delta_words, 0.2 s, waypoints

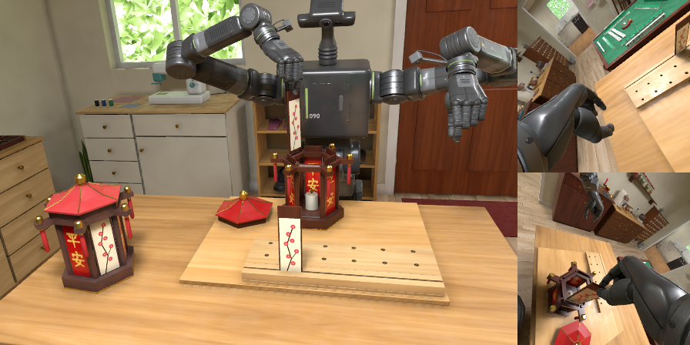R 80 211 1125, 6 100 -7, 64 -9 -76, 0, tips 15 41 124, 16 55 125, 7 45 63, -10 43 56, -22 42 51. L 440 299 929, -2 100 -6, 20 6 98, 18, tips 15 -23 124, 15 -70 126, 6 -43 74, -10 -40 66, -22 -39 60. Base. Camera 589, -2 37 93, 100 6 0

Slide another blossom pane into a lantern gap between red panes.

R left 1 down 4 away 1 tipaway 1 ccw 1 tipleft 1 open 1t502513496i502487495m500500500r500500500l501499501 L right 0 tipaway 0 close 1t500500500i500500500m500500500r500500500l500499500 B500500500
